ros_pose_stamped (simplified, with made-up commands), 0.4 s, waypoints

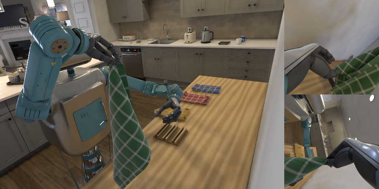R 489 -102 1477, 26 63 -73, -56 71 42, 0, tips 14 38 125, 20 48 125, 3 47 125. L 565 47 1189, -31 -94 -15, -95 31 1, 31, tips 15 -24 124, 21 -69 125, 5 -70 125. Base. Camera 913 -517 1616, -56 71 -43, 81 57 -11
right_pose: {position: {x: 0.4888, y: -0.1019, z: 1.4765}, orientation: {x: -0.239, y: 0.899, z: 0.293, w: 0.220}}
right_gripper: {position: 0.0000}
right_thumb: {thumb_x: 0.0139, thumb_y: 0.0380, thumb_z: 0.1251}
right_index: {index_x: 0.0196, index_y: 0.0477, index_z: 0.1246}
right_middle: {middle_x: 0.0029, middle_y: 0.0470, middle_z: 0.1251}
left_pose: {position: {x: 0.5646, y: 0.0466, z: 1.1892}, orientation: {x: 0.446, y: -0.612, z: 0.382, w: 0.531}}
left_gripper: {position: 0.0306}
left_thumb: {thumb_x: 0.0153, thumb_y: -0.0238, thumb_z: 0.1241}
left_index: {index_x: 0.0211, index_y: -0.0690, index_z: 0.1253}
left_middle: {middle_x: 0.0046, middle_y: -0.0696, middle_z: 0.1250}
base: {forward: 0.0000, left: 0.0000, turn_left: 0.000}

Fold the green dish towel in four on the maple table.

right_pose: {position: {x: 0.4890, y: -0.1020, z: 1.4765}, orientation: {x: -0.239, y: 0.899, z: 0.293, w: 0.220}}
right_thumb: {thumb_x: 0.0176, thumb_y: 0.0623, thumb_z: 0.1156}
right_index: {index_x: 0.0194, index_y: 0.0328, index_z: 0.1181}
right_middle: {middle_x: 0.0043, middle_y: 0.0412, middle_z: 0.1220}
left_pose: {position: {x: 0.5547, y: -0.0022, z: 1.1800}, orientation: {x: 0.356, y: -0.657, z: 0.317, w: 0.584}}
left_gripper: {position: 0.0262}
left_thumb: {thumb_x: 0.0149, thumb_y: -0.0246, thumb_z: 0.1246}
left_index: {index_x: 0.0211, index_y: -0.0692, index_z: 0.1253}
left_middle: {middle_x: 0.0044, middle_y: -0.0690, middle_z: 0.1255}
base: {forward: 0.0000, left: 0.0001, turn_left: 0.000}
